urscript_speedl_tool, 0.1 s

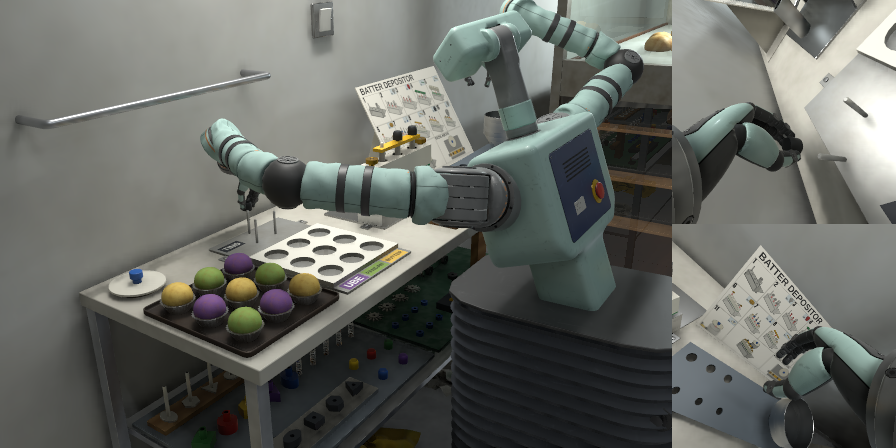R 368 321 1813, 0 100 -1, -74 0 67, 35, tips 13 15 104, 20 63 105, 6 63 105. L -228 528 1497, -16 98 7, -44 -1 -90, 15, tips 13 -25 104, 21 -53 106, 5 -52 105. Base. Camera 592, -1 37 93, 100 4 0

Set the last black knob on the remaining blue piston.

speedl(in_tool([0.000, 0.000, 0.000, 0.00, 0.00, 0.00]), a=5) # right
rq_move(143) # right
set_thumb([0.000, 0.000, 0.000]) # right
set_index([0.000, 0.000, 0.000]) # right
set_middle([0.000, 0.000, 0.000]) # right
speedl(in_tool([0.153, -0.105, -0.155, -0.02, 0.03, -0.42]), a=5) # left
rq_move(253) # left
set_thumb([0.000, 0.000, 0.000]) # left
set_index([0.000, 0.000, 0.000]) # left
set_middle([0.000, 0.000, 0.000]) # left
set_base([0.000, 0.000, 0.00])
